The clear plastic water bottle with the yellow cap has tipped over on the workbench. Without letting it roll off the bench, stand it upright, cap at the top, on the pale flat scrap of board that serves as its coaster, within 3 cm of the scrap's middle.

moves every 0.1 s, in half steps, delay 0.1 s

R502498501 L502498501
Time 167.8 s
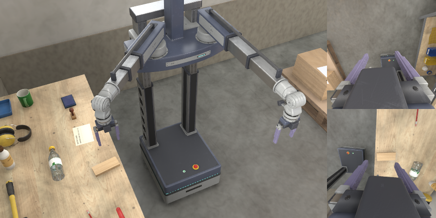C545 R428801503500600500408500460080e437739526 L633801501500600500408500460080e623739524

R492498501496500495500
R476496499495500486500
R454494498489502477500
R438490496484502471500 L499498502
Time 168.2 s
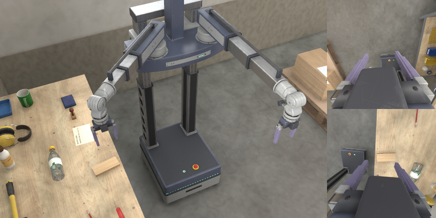C545 R425801502506600498408505460080e433739527 L634801501500600500408500460080e624739524

R427484498480502470500
R423478500477500471500
R420474503475502474500
R416470505472502477500
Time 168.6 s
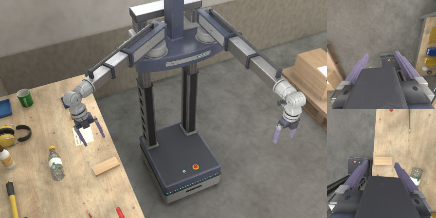C545 R410798502527595483410518460080e410739532 L633801501500600500408500460080e624739524

R414464509468504479500
R412460512467504481500
R410456518467504483500
R407454521466504485500
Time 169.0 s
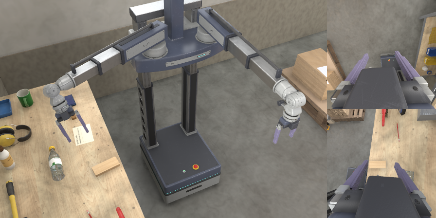C545 R391791504540584462412522457080e387739543 L633801501500600500408500460080e623739524

R408452524466506489500
R409452529466506492500
R411452533468506493500
R411450536468508496500
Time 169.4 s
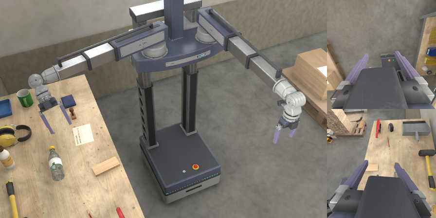C545 R372782509544569442412518455080e368739557 L633801501500600500408500460080e623739524

R413448540467508498500
R417448545468508499500
R416448550469508502500
R419450552470508503500
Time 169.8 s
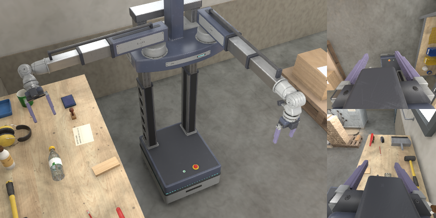C545 R354772518541553426410510457080e352739573 L633801501500600500408500460080e623739524

R431454549473508503500
R449462539480506503500
R471476523488504503500
R487488510494502501500
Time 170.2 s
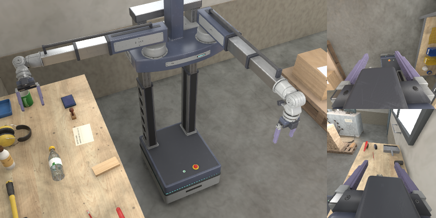C545 R340764527536541416408501461080e342739587 L633801501500600500408500460080e623739524

R500494503
hold
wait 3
R503500500 L502502501
R503506500 L503506502
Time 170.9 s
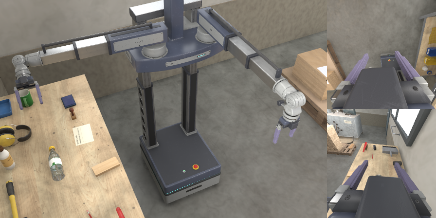C545 R339764527536540415408500461080e341739589 L633801501500600500408500460080e623739524

R503512500e502516501 L503514502e502516501
R502520501e502524501 L503524500e500524500
R502530501e502534501 L503532500e500534500
R502538501e502540501 L502540501e500540500
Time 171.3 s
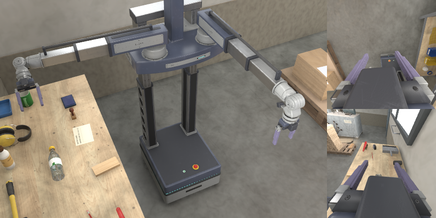C545 R339768527536540415408500461080e341742589 L633805501500600500408500460080e624742524

R502544501e503544500 L502546501e499544502
R503552502e503546500 L502554501e500546500
R504558501e504546498 L502560501e500546500
R503554500e504546498 L502560501e500546500
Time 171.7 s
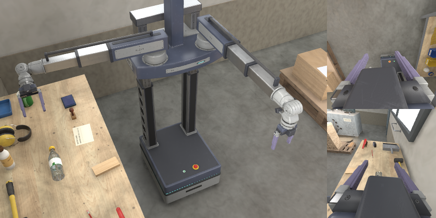C545 R339778527536541416408500461080e341751589 L633814501500600500408500460080e624751524

R502552501e501546498 L503560500e500546500
R502548501e502546501 L503558500e500546500
R502550501e503546500 L502560501e500546500
R502550501e503546500 L502560501e499546502
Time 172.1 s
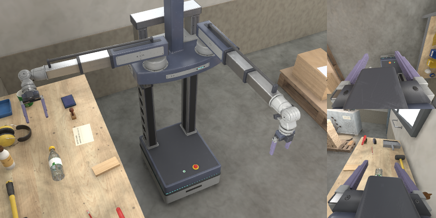C545 R339788527536541416408500461080e341761588 L633825501500600500408500460080e624761524

R502550501e503546500 L502560501e500546500
R503548500e503546500 L502560501e500546500
R503548500e503546500 L502560501e500546500
R503550502e503546500 L502560501e500546500
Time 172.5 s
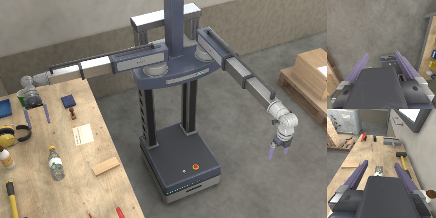C545 R339798527536541416408500461080e341771588 L633835501500600500408500460080e623771524

R503550502e502546501 L503560500e500546500
R502550501e502546501 L503560500e500546500
R502546501e500546500 L502558501e500546500
R502546501e502546501 L502558501e499546502
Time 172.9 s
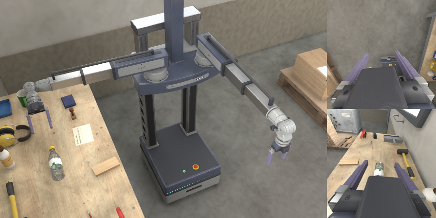C545 R339809527536541416408500461080e341783588 L633846501500600500408500460080e624783524

R502550501e503546500 L502560501e500546500
R502552501e501546498 L502560501e500546500
R503550500e503546500 L502558501e500546500
R503548500e503546500 L502560501e500546500
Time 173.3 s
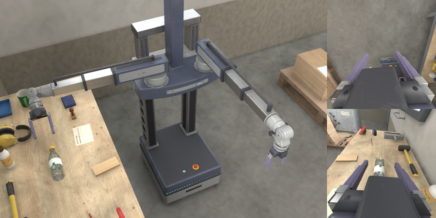C545 R339818527535541416408500461080e341791588 L633855501500600500408500460080e624791524

R502546501e502546501 L503558500e500546500
R502548501e502546501 L503558500e500546500
R502550501e502546501 L500558500e500546500
R502550501e503546500 L500558500e499546502
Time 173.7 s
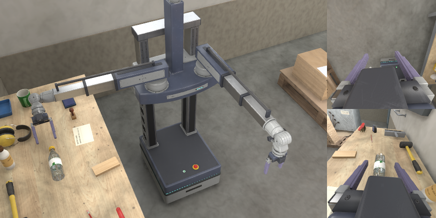C545 R339828527536541416408500461080e341801588 L633865501500600500408500460080e624801524

R502550501e503546500 L502560501e500546500
R502548501e502546501 L502558501e500546500
R503544500e502546501 L502554501e500546500
R503540500e500546503 L502550501e500546500
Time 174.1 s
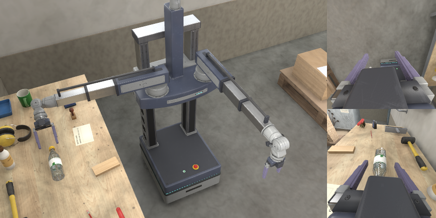C545 R339838527536541416408500461080e341811588 L633875501500600500408500460080e623811524

R502532501e500542503 L502540501e500542500
R502522501e500530503 L502528501e500530500
R502512501e502516501 L503516500e500516500
hold
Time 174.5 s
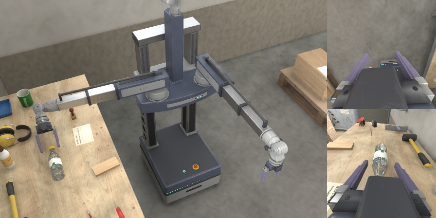C545 R340845527536540415408500461080e341819589 L633882501500600500408500460080e623819524

hold
hold
R510514483508500503500
R521530465515500506500
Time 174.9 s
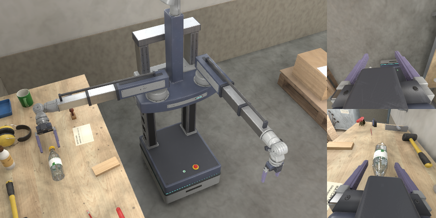C545 R340845527536540416408500461080e341820589 L633882501500600500408500460080e624820524

R527540450520500510500 L500500500
R525542449522502511500
R523538452520502510500
R521532458517500507500
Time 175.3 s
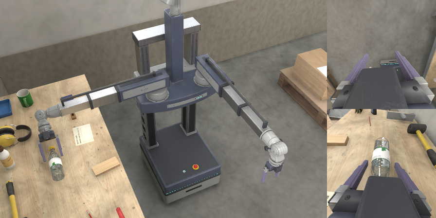C545 R344854517532553422408500461080e346820578 L633883501500600500408500460080e623820524

R517524467514500505500
R511516478509500504500
R506508489506500502500
hold
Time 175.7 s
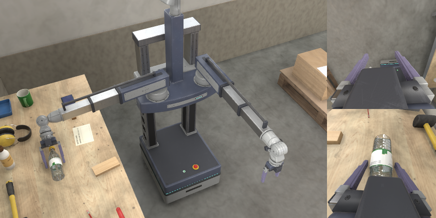C545 R347859511530561427408500461080e350820569 L633883501500600500408500460080e623820524

hold
R503496502499500502464
hold
R502498501500500500500
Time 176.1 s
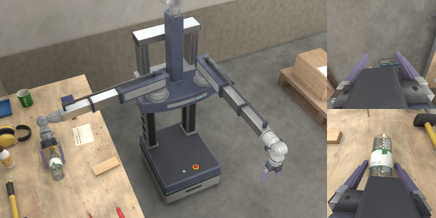C545 R347859511530562427408500461080e350820568 L633883501500600500408500460080e623820524

hold
hold
hold
hold
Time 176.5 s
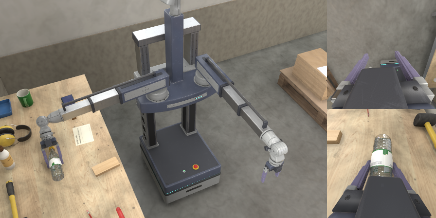C545 R347859511530562428408500461059e350820568 L633883501500600500408500460080e623820524

hold
hold
hold
hold
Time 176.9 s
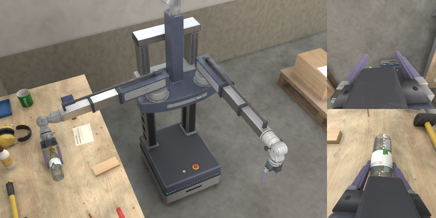C545 R347859511530562428408500461059e350820568 L633883501500600500408500460080e623820524

hold
R504496501
hold
hold
R504492501 L502496501
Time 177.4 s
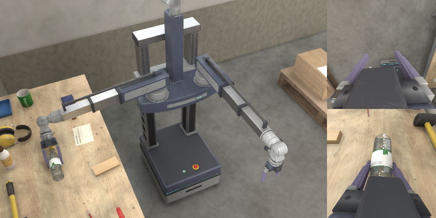C545 R347859511530562427408500461059e351820568 L633883501500600500408500460080e623820524

R504482501e502488501 L502486501e500488500
R503468502e500474500 L502472501e500474500
R502454501e499462502 L502458501e500462500
R500440503e496454505 L502446501e500454500
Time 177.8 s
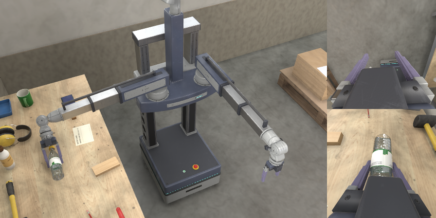C545 R348857511530562428408500461059e351817568 L633880501500600500408500460080e623817524

R500434503e497452508 L502440501e500452500
R500436503e498454506 L502440501e500454500
R502438501502500501500e499454504 L502438501e500454500
R502440501e500454503 L502438501e500454500
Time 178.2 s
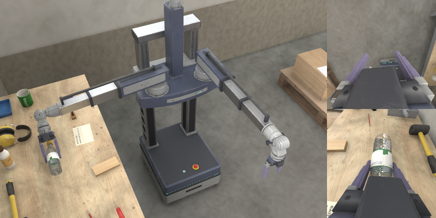C545 R347846511531560427408500461059e350807569 L633870501500600500408500460080e623807524

R503442502e500454503 L503438502e500454500
R503442502e500454503 L503438502e502454501
R503442502e499454502 L504438501e500454500
R502444501e500454500 L503440500e500454500
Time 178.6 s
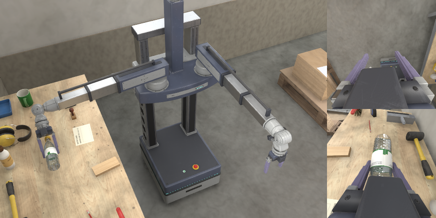C545 R347835511531560426408500461059e350797569 L633860501500600500408500460080e623797524

R502446501e500454500 L502442501e500454500
R502452501e500454497 L502450501e499454502
R502464501e501464498 L502464501e500464500
L502484501
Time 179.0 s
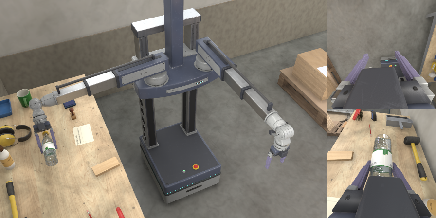C545 R347826511531561427408500461059e351787568 L633850501500600500408500460080e624787524

hold
R503496502 L502500501
hold
hold
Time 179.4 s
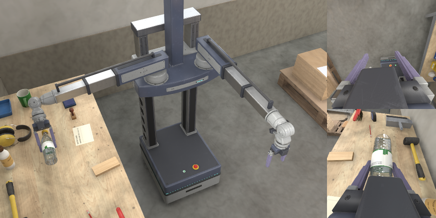C545 R347824511530561427408500461059e351786568 L633848501500600500408500460080e623786524

hold
R502492501496500509500
R502490501490498517500
R507488500488498526500
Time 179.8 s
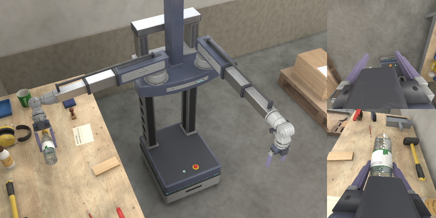C545 R347824511529561427408498461059e351785569 L633848501500600500408500460080e623785524

R512488501486498532500
R517488500487498535500
R520486500487498538500
R524488501490500537500
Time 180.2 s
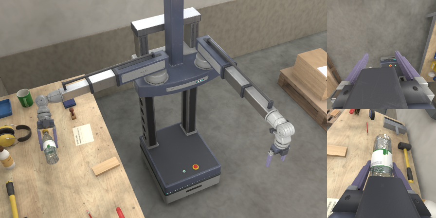C545 R349823510518559422411475461059e360785572 L633848501500600500408500460080e624785524

R529488501490500537500
R532488501493500537500
R534490501495500536500
R537492500499500539500
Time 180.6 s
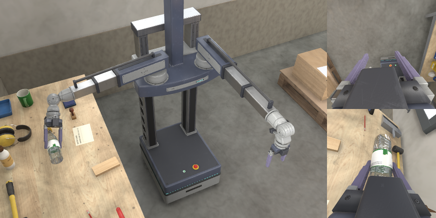C545 R354821510502557418422450463059e375785574 L633848501500600500408500460080e623785524

R540492500500498540500
R543492499501498538500
R544492501504500538500
R547494500507500538500
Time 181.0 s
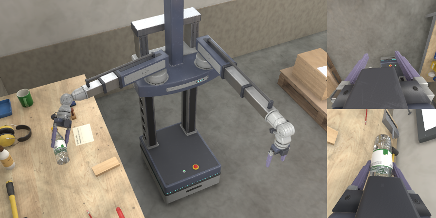C545 R362821510487556418439430462059e391785575 L633848501500600500408500460080e623785524

R549496501508500536500
R550498502511500536500
R552498501514500535500
R552500501515500534500
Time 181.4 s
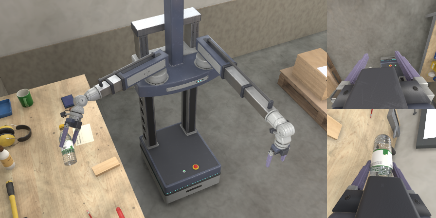C545 R371821509471556422459420457059e408785574 L633848501500600500408500460080e623785524

R552502501519498531500
R552502501520498530500
R552502501520498530500
R552504501524498528500
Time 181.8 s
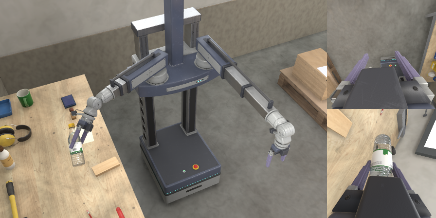C545 R382822509458558430479419445059e424785572 L633848501500600500408500460080e623785524

R552506501525498526500
R552508501527496525500
R550508502531496523500
R548510503532496521500
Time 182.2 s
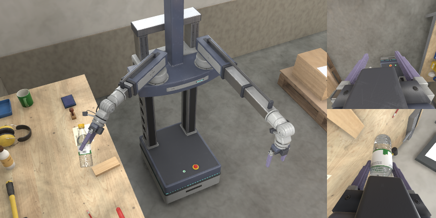C545 R392824509448561441494428431059e438785568 L633848501500600500408500460080e623785524

R546510502531496518500
R540510503533496517500
R540512503534494515500
R538514503534494511500
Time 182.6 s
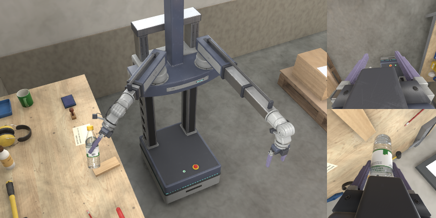C545 R401827509440566454506447416059e449785561 L633848501500600500408500460080e623785524

R535514503536492509500
R530514503537492507500
R528514503536492505500
R522516504536490502500
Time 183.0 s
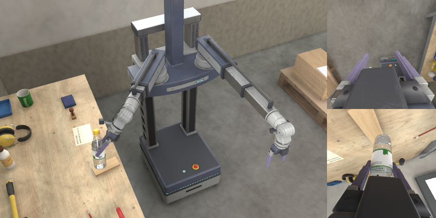C545 R408830510437571469513471405059e455785553 L633848501500600500408500460080e623785524

R518516503534490498500
R510512503530492497500
R506506502521494498500
R503502502511496498500
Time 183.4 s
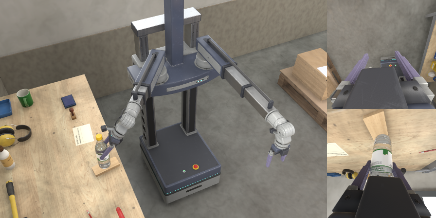C545 R412834510439577484519495402059e457785544 L633848501500600500408500460080e623785524

hold
R500496503
hold
hold
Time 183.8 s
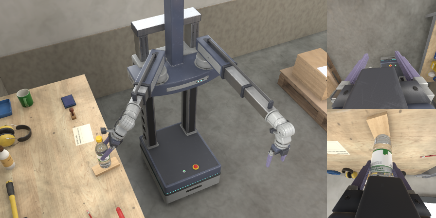C545 R412835510440579487521500402059e456785543 L633848501500600500408500460080e623785524

hold
R500498503 L502500501
L502502501
R502500501 L500504503
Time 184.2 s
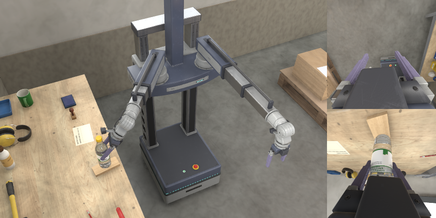C545 R412835510439578487521500402059e456785543 L633848501500600500408500460080e624785524

R502502501 L500504503
R502504501 L500506503
R500504503 L500506500
R500506503 L500508500
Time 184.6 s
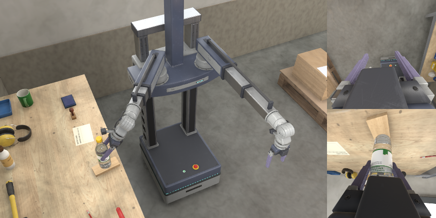C545 R412836510440578487521499402059e456787543 L633849501500600500408500460080e624787524

R502506501 L502508501
R502506501 L500510503
R502506501 L500510503
R502506501 L500508500
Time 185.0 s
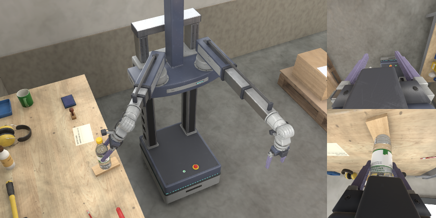C545 R412838510439578487521499402059e456789543 L633851501500600500408500460080e624789524

R502496501500500500500 L502498501
hold
hold
R500496503
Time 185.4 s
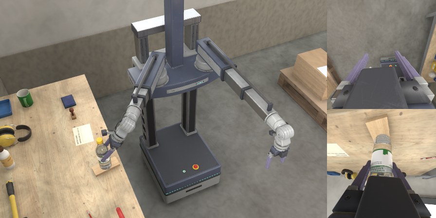C545 R412838510439578486521500402059e456789543 L633852501500600500408500460080e624789524

hold
R500496503500500500521
R502498501
hold
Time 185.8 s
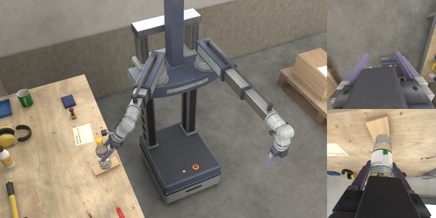C545 R412838510439578486521500402059e456789543 L633852501500600500408500460080e624789524

hold
hold
hold
hold
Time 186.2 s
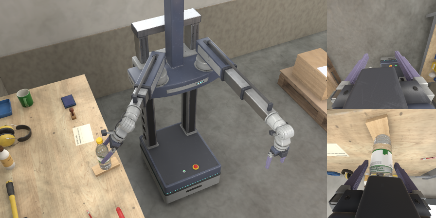C545 R412838510439578487521500402080e456789543 L633852501500600500408500460080e624789524

R508498503
R521496505
R543494512499500504500
R565488516498500506500
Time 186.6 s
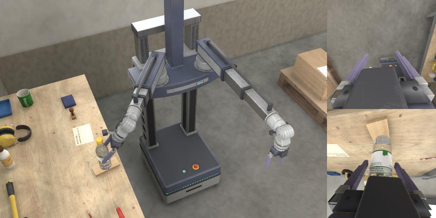C545 R414838510439578487521500402080e458789543 L633852501500600500408500460080e624789524

R577482520497500510500
R579474518496500515500
R576466519495500521500
R571460518495500524500
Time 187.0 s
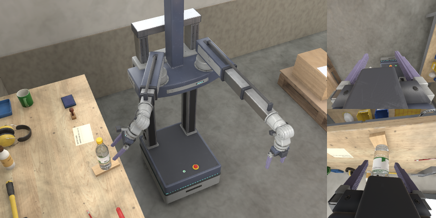C545 R428835514434573485521499402080e473789548 L633852501500600500408500460080e623789524

R561460515495500524500
R544466511496500519500
R525478506496500512500 L499498502
hold
